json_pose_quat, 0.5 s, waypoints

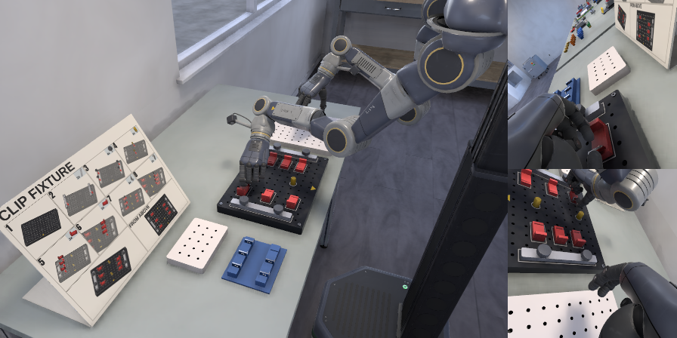R 409 -204 98, 0 0 -100, 62 79 0, 80, tips 15 -1 124, 24 94 125, 6 94 125, -10 40 66, -21 39 59. L 510 158 18, -3 26 -96, 8 -96 -26, 5, tips 18 -32 106, 18 -61 108, 6 -43 72, -10 -40 65, -21 -40 58. Base. Camera 196 962 709, 28 -76 -59, -94 -35 1
{"right": {"position": [0.409, -0.204, 0.098], "rotation": [0.002, -0.326, -0.945, -0.001], "gripper": 0.080, "thumb": [0.015, -0.001, 0.124], "index": [0.024, 0.094, 0.125], "middle": [0.006, 0.094, 0.125], "ring": [-0.010, 0.040, 0.066], "little": [-0.021, 0.039, 0.059]}, "left": {"position": [0.510, 0.158, 0.018], "rotation": [0.133, -0.990, -0.041, 0.007], "gripper": 0.005, "thumb": [0.018, -0.032, 0.106], "index": [0.018, -0.061, 0.108], "middle": [0.006, -0.043, 0.072], "ring": [-0.010, -0.040, 0.065], "little": [-0.021, -0.040, 0.058]}, "base": [0.000, 0.000, 0.000]}

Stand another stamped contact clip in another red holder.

{"right": {"position": [0.408, -0.204, 0.098], "rotation": [0.002, -0.325, -0.946, -0.001], "ring": [-0.010, 0.040, 0.065]}, "left": {"position": [0.477, 0.208, 0.055], "rotation": [0.119, -0.992, -0.035, 0.004], "gripper": 0.004, "thumb": [0.018, -0.033, 0.106], "index": [0.018, -0.060, 0.108], "middle": [0.006, -0.043, 0.074], "little": [-0.022, -0.039, 0.060]}}
